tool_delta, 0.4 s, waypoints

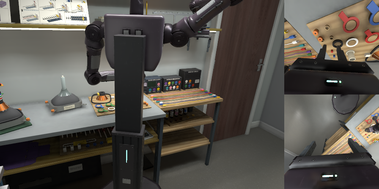R 360 156 1246, 0 100 0, -95 0 32, 110. L -4 569 1458, -1 94 34, -100 -1 0, 34. Base. Camera 661, 1 36 93, 100 -3 0

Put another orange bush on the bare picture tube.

R500500500 L494450527503499505500 B500500500
